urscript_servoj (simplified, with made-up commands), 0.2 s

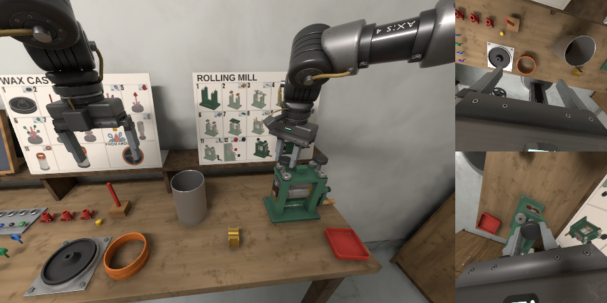R joints 140 19 -131 95 -66 44 30, 534 -218 218, 0 0 -100, 78 62 0, 35. L joints 148 21 -127 97 -75 51 154, 486 227 293, 0 0 -100, 0 -100 0, 110. Torso joints 598. Base. Camera 139 -9 497, 85 -8 -52, -10 -100 0
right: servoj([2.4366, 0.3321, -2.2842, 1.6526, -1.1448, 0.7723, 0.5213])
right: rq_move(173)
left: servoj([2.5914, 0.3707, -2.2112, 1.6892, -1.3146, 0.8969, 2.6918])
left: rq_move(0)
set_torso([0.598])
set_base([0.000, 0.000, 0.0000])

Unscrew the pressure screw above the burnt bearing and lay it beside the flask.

right: servoj([2.4372, 0.3317, -2.2846, 1.6517, -1.1449, 0.7742, -0.0641])
right: rq_move(195)
left: servoj([2.5919, 0.3705, -2.2118, 1.6882, -1.3150, 0.8978, 2.6905])
set_base([0.000, 0.000, 0.0004])
